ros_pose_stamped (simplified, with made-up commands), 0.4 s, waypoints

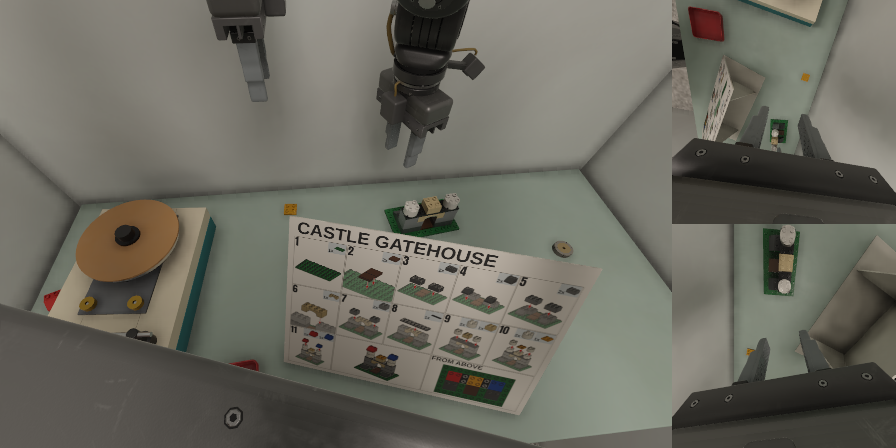R 539 1 264, 0 0 -100, -73 -68 0, 42. L 469 200 404, 0 0 -100, 95 30 0, 42. Base. Camera 120 16 626, 56 13 -82, 23 -97 0
right_pose: {position: {x: 0.5392, y: 0.0005, z: 0.2641}, orientation: {x: 0.918, y: -0.397, z: -0.001, w: 0.001}}
right_gripper: {position: 0.0423}
left_pose: {position: {x: 0.4690, y: 0.2001, z: 0.4043}, orientation: {x: -0.591, y: -0.807, z: 0.000, w: 0.002}}
left_gripper: {position: 0.0423}
base: {forward: 0.0000, left: 0.0000, turn_left: 0.000}

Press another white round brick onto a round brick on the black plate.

left_pose: {position: {x: 0.4685, y: 0.2020, z: 0.4043}, orientation: {x: -0.591, y: -0.807, z: 0.000, w: 0.002}}
base: {forward: -0.0047, left: -0.0003, turn_left: 0.114}
